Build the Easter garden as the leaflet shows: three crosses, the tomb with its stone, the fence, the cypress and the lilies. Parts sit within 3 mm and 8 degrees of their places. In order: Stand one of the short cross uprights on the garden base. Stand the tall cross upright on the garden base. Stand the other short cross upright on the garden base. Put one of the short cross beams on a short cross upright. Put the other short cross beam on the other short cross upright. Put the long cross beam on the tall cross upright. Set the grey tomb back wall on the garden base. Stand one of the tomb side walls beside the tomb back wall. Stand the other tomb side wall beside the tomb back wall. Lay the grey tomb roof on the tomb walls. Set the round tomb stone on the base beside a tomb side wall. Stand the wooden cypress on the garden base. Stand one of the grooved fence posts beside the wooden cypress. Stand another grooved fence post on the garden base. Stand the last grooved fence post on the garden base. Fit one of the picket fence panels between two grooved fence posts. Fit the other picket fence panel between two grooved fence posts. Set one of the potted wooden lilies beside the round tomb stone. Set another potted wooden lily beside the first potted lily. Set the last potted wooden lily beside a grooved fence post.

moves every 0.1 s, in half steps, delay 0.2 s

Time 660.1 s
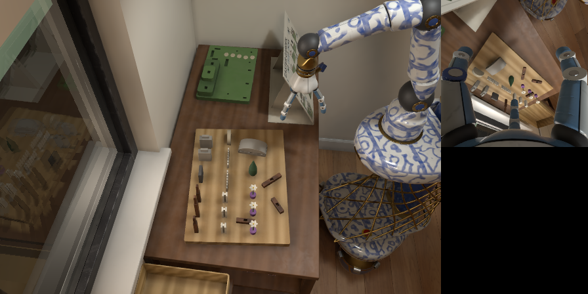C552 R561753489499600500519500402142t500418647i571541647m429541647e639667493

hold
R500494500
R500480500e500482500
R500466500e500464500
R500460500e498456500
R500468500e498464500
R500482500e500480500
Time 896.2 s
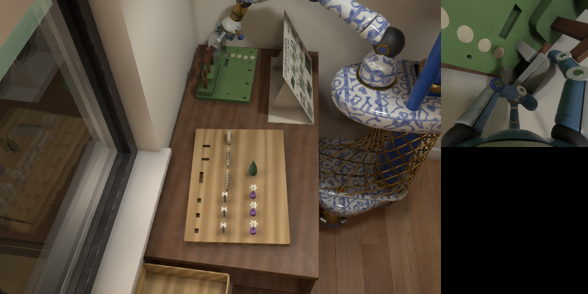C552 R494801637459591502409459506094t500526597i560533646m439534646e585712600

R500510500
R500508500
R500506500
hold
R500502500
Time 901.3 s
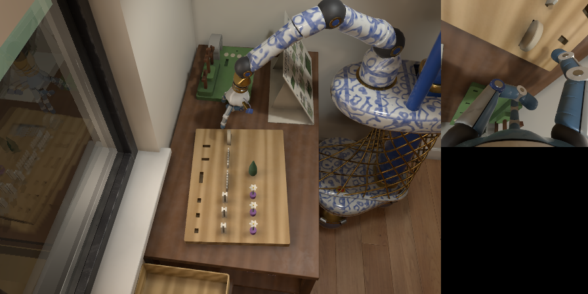C552 R504796516482598502402482505105t500527598i565537646m430540646e584693532

R501514461499500498500
R501516482t500499498
R500512496
Rt500499498
hold
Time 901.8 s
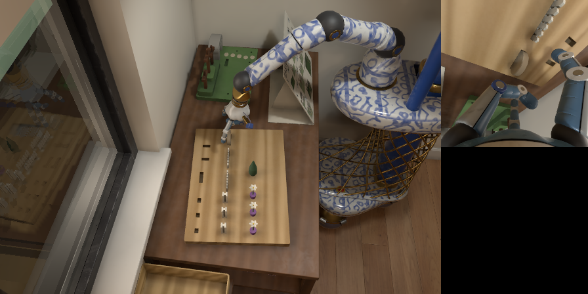C552 R504800503485599501401485505105t500527598i565537646m430540646e582699524

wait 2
Ri488494502m506496501
Rt500500501i486492503m513493504
Ri487493502m513493503
Rt500501501i491495500m511494502
Rt500501501i493496499m507496500
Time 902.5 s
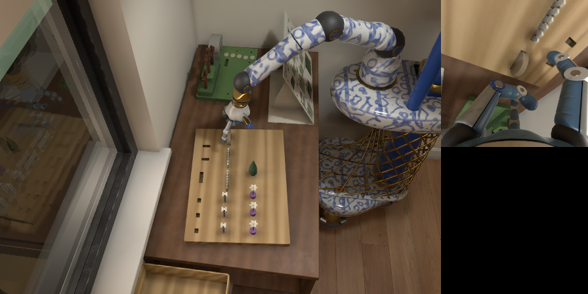C552 R504800503485599501401485505094t500527597i556532648m436537648e582699524

Rt500501502i494497499m506496500
Rt500500501i495497498m506497499
Rt500499498i496498499m506497499
Rm505497499
Rm505497499
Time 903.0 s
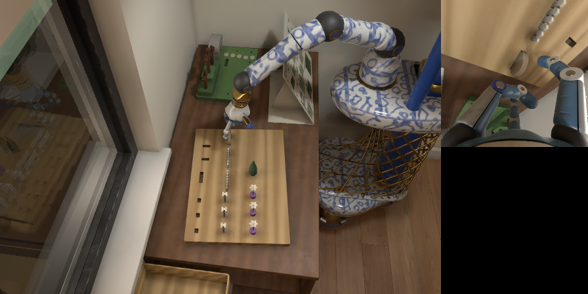C552 R504800503485599501401485505076t500528600i544526647m449529649e582699524

Rm505497498
hold
R500502500
R500516500499498498500
R502530499497498499500t500500501
R501540502t500501501
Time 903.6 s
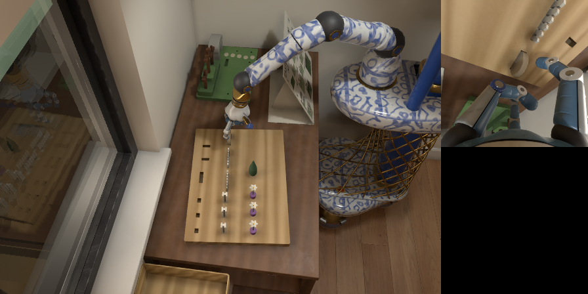C552 R504800503485599501401485505067t500527597i542524647m458524646e582699524

R501542502t500501502
R500538500
R500530500t500501502
R501524502t500500502
R501518502t500500502
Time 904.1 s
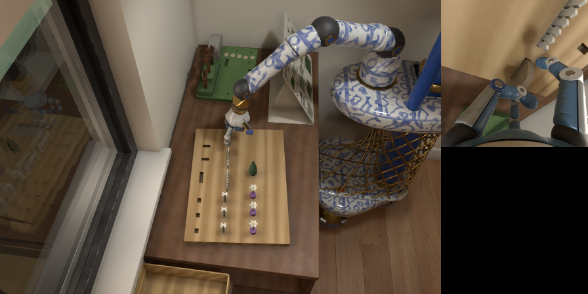C552 R504810503485599500401485504067t500528599i542524647m458524646e579704524

Rt500500502
R500502500
hold
hold
Ri492495500m508495500
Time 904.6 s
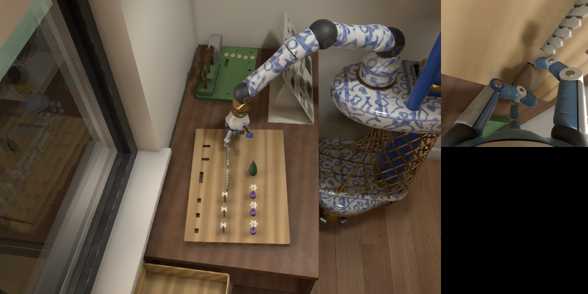C552 R504814503485599500401485504068t500528602i542524647m458524646e578707524

hold
hold
Ri495498499m504498500
Ri493498499m506498500
Ri490497498m509497500
Ri488496498m511497500
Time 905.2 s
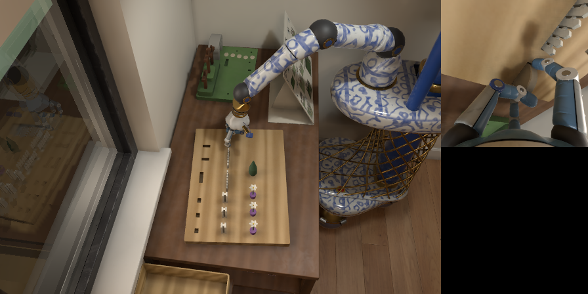C552 R504814503485599500401485504059t500528602i537520647m463520647e578707524

Ri487496498m513497499
Ri485496497m514497497
hold
hold
R502488499
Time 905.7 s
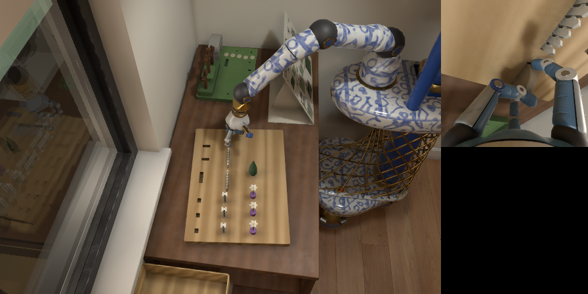C552 R504814503485599500401485504057t500528602i536520647m464520648e578707524

R504476498
R503466501
R500464506502500499500
R500472522
R500480541
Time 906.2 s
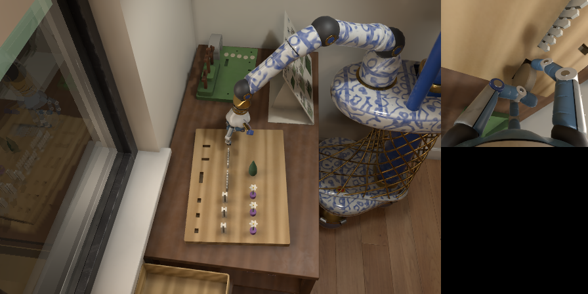C552 R505809503485599500401485504057t500528602i536519647m464519647e580704524

R499490570499502498500
R498494592
R499498605500502500500
R500498608500504500500
R501498610
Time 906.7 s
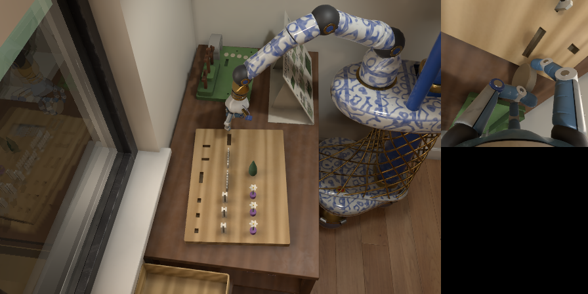C552 R504805520486599500401486505057t500528602i536519647m464519647e580698532

R499498611502504499500
R498498609
R500500608502504499500
R501498610
R499498611500504500500
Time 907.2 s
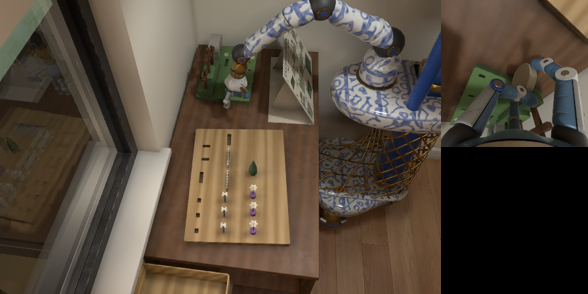C552 R504805549486599501401486508057t500528602i536519647m464519647e579695547

R498498609
R500500608500504500500
R500498608
R498498609
R498498609501504502500
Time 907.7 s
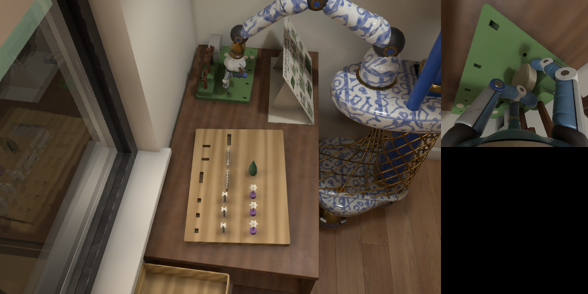C552 R504805578486599502402486511057t500528602i536519647m464519647e578696563

R500498608
R500496608500504500500
R501498604
R499502590503502501500
R499504570503502501500
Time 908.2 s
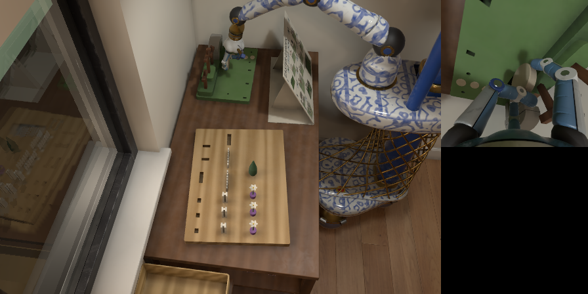C552 R503804607486599502402486514057t500528602i536519647m464519647e579703579

R500510541
R500516520
R500512504
hold
R500500500
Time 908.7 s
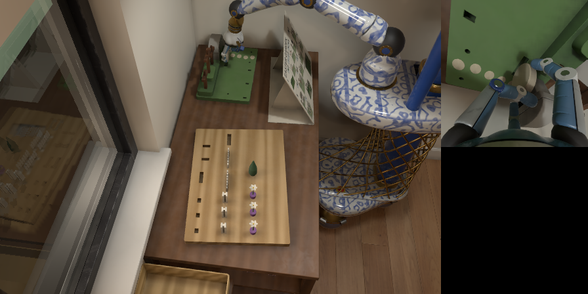C552 R503807620486599503402486515057t500528602i536519647m464519647e578710587

hold
hold
hold
R497500499
R496504500497502499500
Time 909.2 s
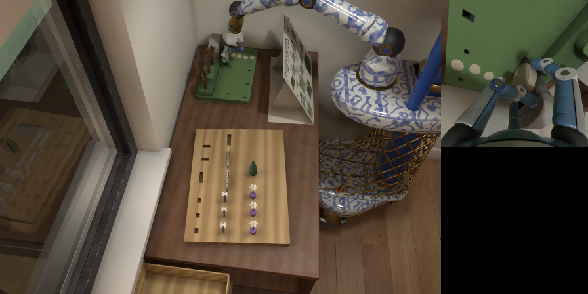C552 R503807620486599503402486515057t500528602i536519647m464519647e578710587

R496508500
R497510499
R499508498
R500508500
R500510500
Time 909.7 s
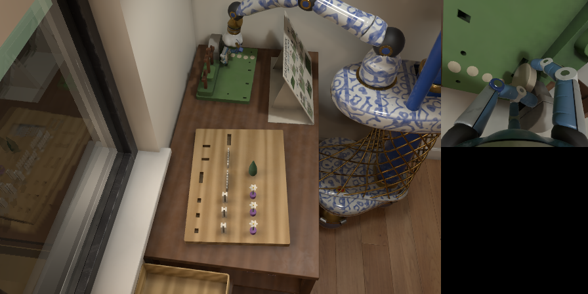C552 R502809620487599502402487516057t500528602i536519647m464519647e577713587

R500510500
R500510500
R500510500
R500512500
R500512500
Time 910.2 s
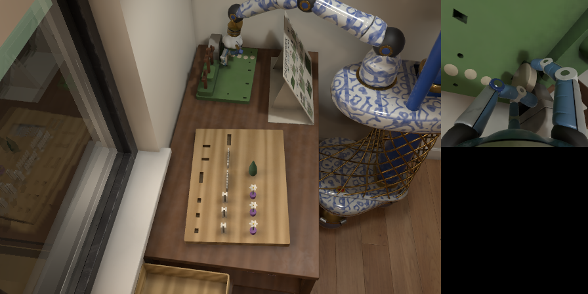C552 R502811620487599502402487516057t500528602i536519647m464519647e577714587

R500508500
R500500500
Ri497501500m503502499
Rt500500499i496502500m505502498
Rt500500501i494503499m507503497
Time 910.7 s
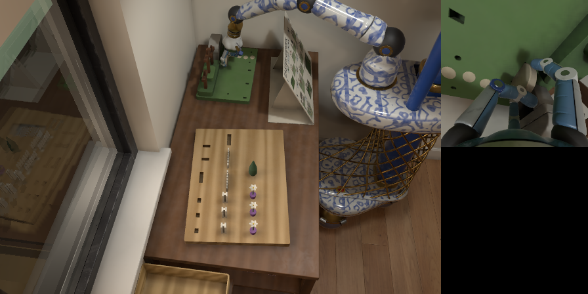C552 R502813620486599502402486516057t500528602i536519647m464519647e577715587

Rt500500501i492503499m509502498
Ri490502498m511501498
Ri493502499m509502499
Ri504507500m494508500
Rt500500497i510510499m490510499
Ri512509499m488509499
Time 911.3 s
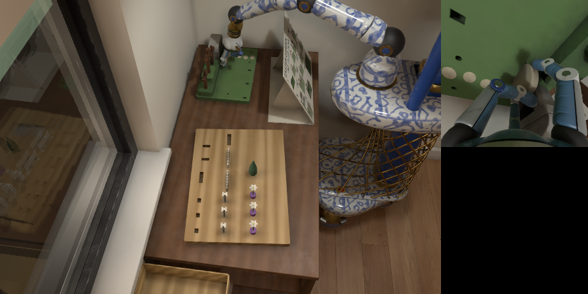C552 R502813620487599502402487516059t500528603i537521647m464521646e577715587

Rt500500499i508502500m491502500
Rt500500502i501497500m498497501
Ri497495500m502495501
Rm504496501
Rt500500501
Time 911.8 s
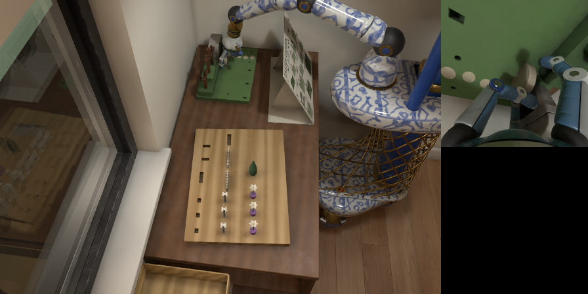C552 R502813620487599502402486516077t500528601i547529646m452529646e577716587

Rt500499500
hold
Rt500499500
Rt500500501
hold
R502494499
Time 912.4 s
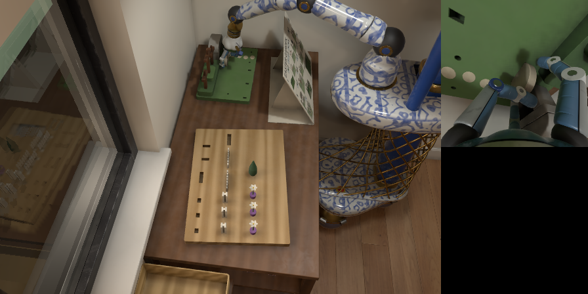C552 R502813620487599502402486516070t500528602i544526646m456525647e577716587

R502488499t500501501
R502476499
R502466499
R501456497
R500450496
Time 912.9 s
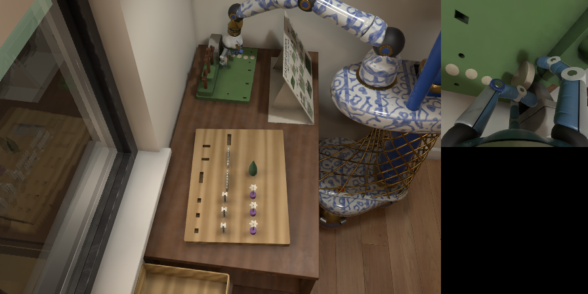C552 R502810620487599502402486516071t500529603i544526646m456525647e577714587

R501456478499498498500
R506470452499494498500
R508480423501492497500
R513484401501490497500
R512488391500488496500
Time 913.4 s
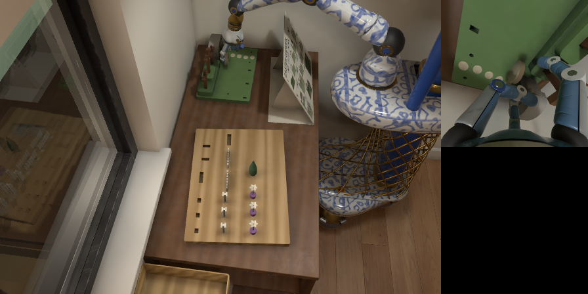C552 R503800613487599502402487513071t500529603i544526646m456525647e579705584

R513490388500486496500
R512490389500486496500
R513488388500488496500
R512488389500488496500
R512490389499488498500
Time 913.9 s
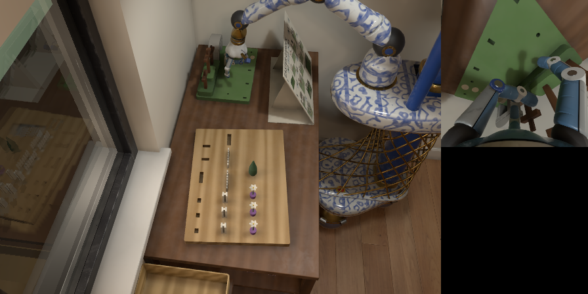C552 R506796584489599502401489502071t500529603i544526646m456525647e582693569

R513490388499486498500
R513490388500486496500
R512490389500488496500
R512490389500488496500
R513488388500486496500
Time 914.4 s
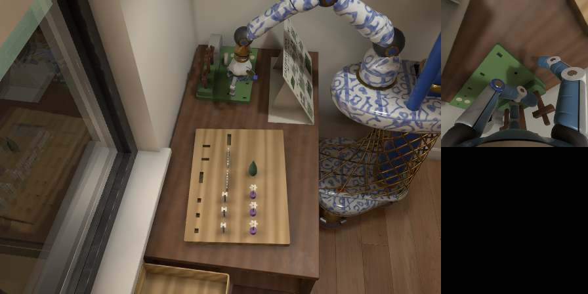C552 R510794554492600501401492490071t500529603i544526646m456525647e584688555

R512488389499486498500
R512490389499488498500
R512490389499488498500
R512490389500486496500
R512488389500486496500
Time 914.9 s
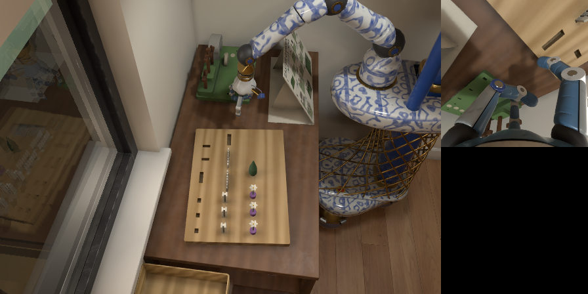C552 R514791524494600501403494479071t500529603i544526646m456525647e586687542

R513488388499488498500
R513490388499488498500
R512488389499486498500
R512490389499486498500
R512488389499488498500
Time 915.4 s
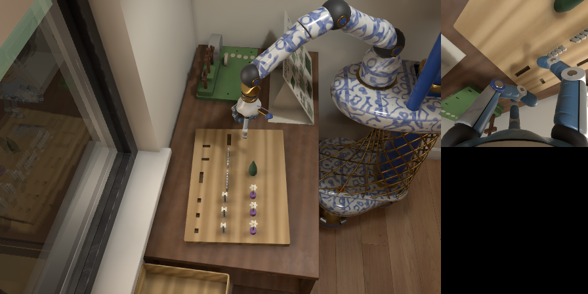C552 R517788494497600500406497467071t500529603i544526646m456525647e586691528

R512490391498488496500
R511492402499488498500
R509496418499490498500
R506504443497494499500
R503514471498496501500
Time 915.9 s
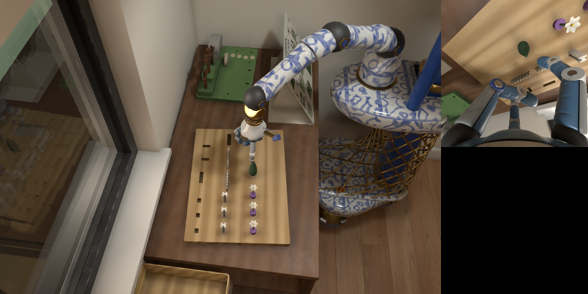C552 R521786467499600500410499456071t500529603i544526646m456525647e586702514

R501514491
hold
hold
hold
hold
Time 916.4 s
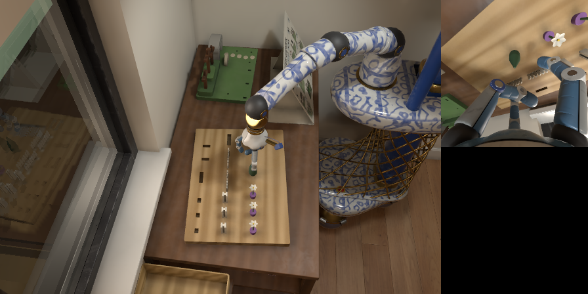C552 R522788461499600500411499454071t500529603i544526646m456525647e585708510

hold
Rt500494513i490494500m511493500
Rt500487524i489494501
Rt500485523i489494500m511494500
Rt500487514i490494500m510494500
Rt500487510i491495500
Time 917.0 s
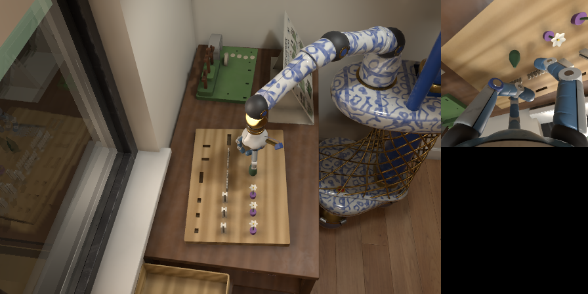C552 R522788461499600500411499454057t500523616i538522647m463521647e585708510

Rt500488506m505497500
Rt500491503i497498500
Rt500491503
Rt500491502
Rt500491502
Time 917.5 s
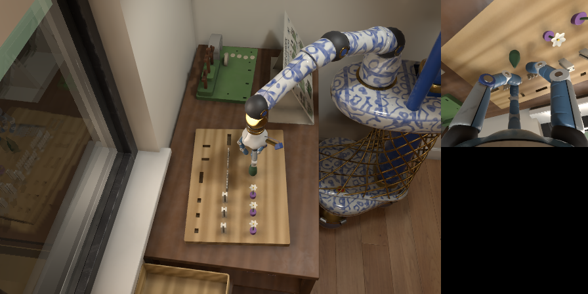C552 R521788461499600500411499454027t500503634i526515647m473515647e585708510

Rt500491502
Rt500491501
Rt500488503
Rt500482509
Rt500485508
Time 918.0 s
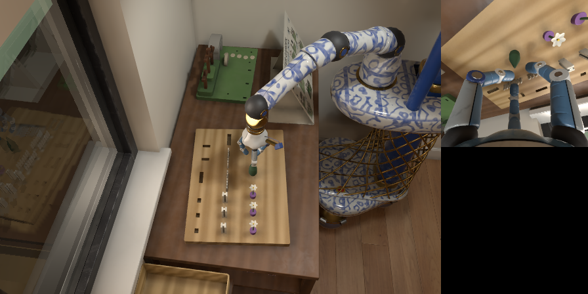C552 R521788461499600500411499454031t500489637i526515647m474515647e585708510

Rt500490505
hold
R500502500t500500501i499499500m501500500
R500516500499500498500t500502500i495497499m505498499
R500536500t500501500i499500500m501500500
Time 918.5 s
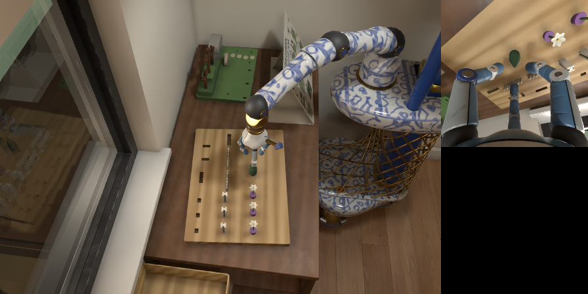C552 R521788461499600500411499454044t500470646i526515647m474515647e585708510

R498554501
R500566500500498500500
R500570500m499500500
R500570500
R500554500
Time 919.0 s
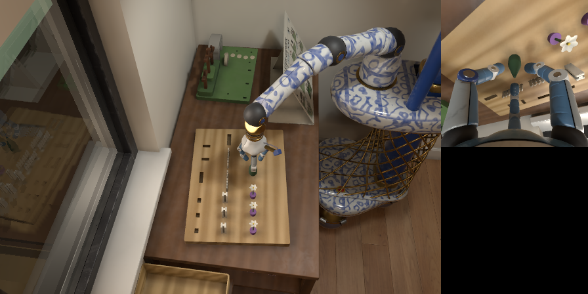C552 R521798461500600500411500454041t500471646i525514647m475515647e583713509

R500534500
R500516500
R500506500
hold
hold
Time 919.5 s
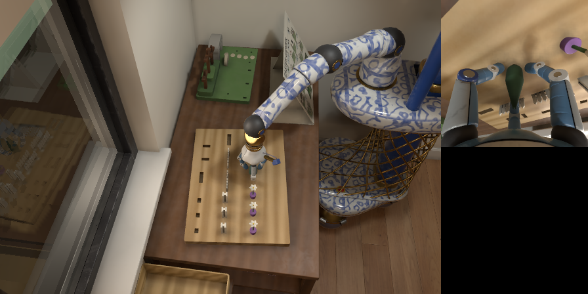C552 R521811461500600499412500453042t500471646i525515647m475514647e582719508

Rt500502500i498499500m502499500
Rt500504500i496497500m504498500
Rt500504500i496497500m504498500
Rt500504500i496497500m504498500
Rt500504500i495497500m504498500
Rt500504500i495498500m504498500
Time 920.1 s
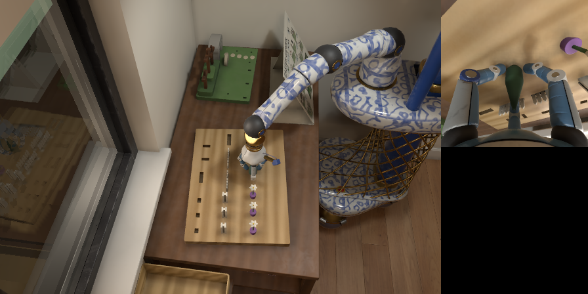C552 R521811461500600499412499453035t500475646i522513647m478513647e582719508

Rt500504500i498499500m504497500
Rt500502499i496498498m503498498
Rt500505498i492495496m507496496
Rt500505497i491495496m508495496
R500498500m508496497
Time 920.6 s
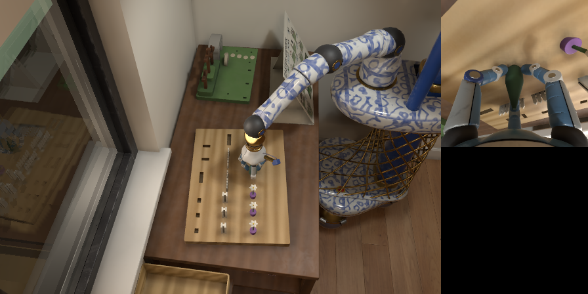C552 R521811461500600499412499453028t500478647i519511647m481511647e582719508

R500488500m507496497
R500476500i493496497
R500468504
R498468510
R494476533
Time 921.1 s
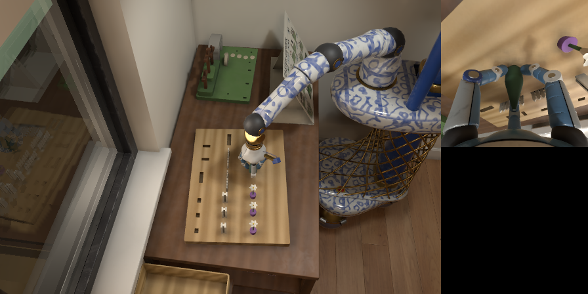C552 R521808461500600499412499453027t500478646i518510647m481511646e582718508

R490486559502502499500
R486494584502504499500
R481496599500504500500
R478498607499504498500t500506498i492495496m508496497
R479498609
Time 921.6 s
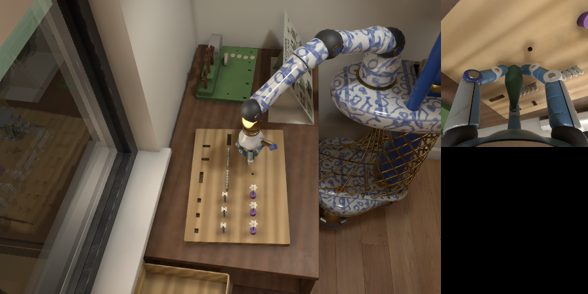C552 R519804475500600500411500455027t500478646i518510647m481511646e582709515

R479498609500504500500
R481498608
R479498609502504499500
R478498607
R478498607502504499500
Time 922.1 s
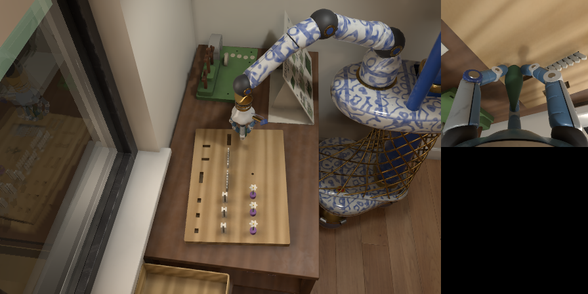C552 R513803504500600499409499458027t500478646i518510646m481510646e579701530

R481498608
R479498609500504500500
R479498609500504500500
R479498609
R480498606502504499500
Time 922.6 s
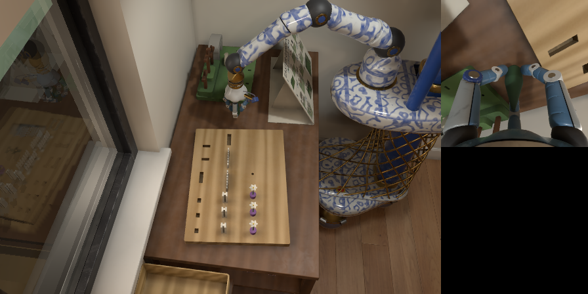C552 R506803532500600500408500461027t500478646i518510646m481510646e576700545

R480496606
R479498604501504502500
R482502592
R485504573
R491510545
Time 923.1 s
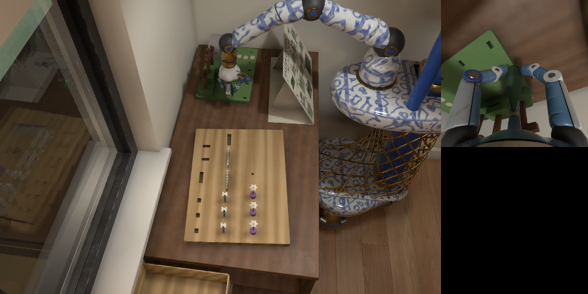C552 R501803560500600500407500464027t500478646i518510646m481510646e574703559

R496516521500502500500
R500512504
hold
hold
hold
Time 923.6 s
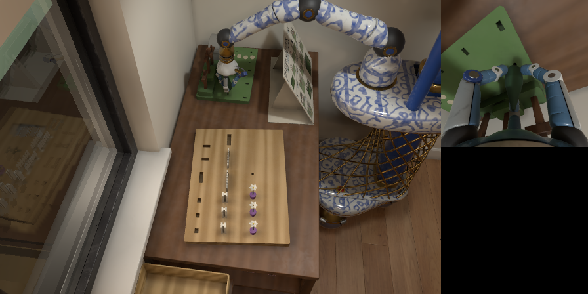C552 R499805569500600500407500464027t500478646i518510646m481510646e573708564

hold
R500502500
R499506498
R497508499501498502500
R497508499
R500508500
R500510500
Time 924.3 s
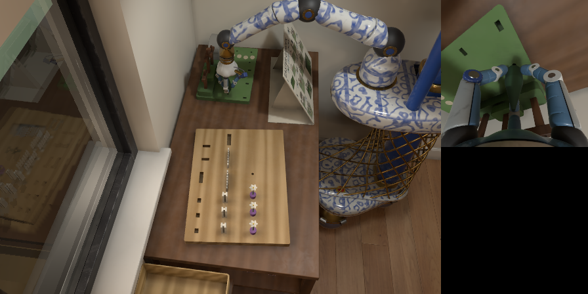C552 R499807568499600500407499464027t500478646i518510646m481510646e572708564

R500510500
R500510500
R502510499
R500510500
R500508500m509495496
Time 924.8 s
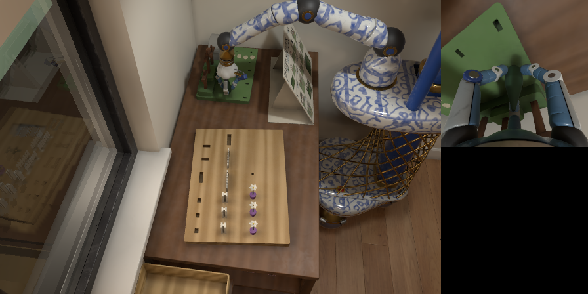C552 R499809568499600500407499464027t500478646i518510646m481510646e572710564

R500508500
R500506500
R500504500
Rt500508497i491494496m510495496
Ri490494496
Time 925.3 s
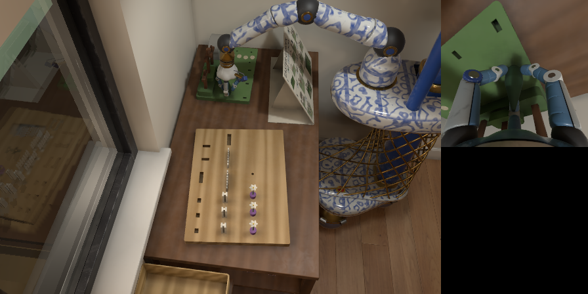C552 R499811568499600500407499464026t500478646i518510646m481510646e571711564

hold
R500500500
Rm510495495
hold
hold
R500500500
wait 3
Rt500506498i492496497m507496497
Rt500502499i497498499m503499499
Rt500499500i501500500m499500500
Rt500499500i501501500m499501500
